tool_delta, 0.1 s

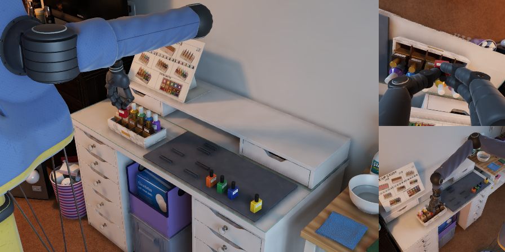R -310 962 1803, 2 99 15, -88 -5 48, 2, tips 0 -14 176, 15 6 176, -15 16 178. Base. Camera 1136, -1 51 86, 100 1 0

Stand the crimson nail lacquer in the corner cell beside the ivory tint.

R487548515501499511498t500504499i500500500m500494498 B500500500
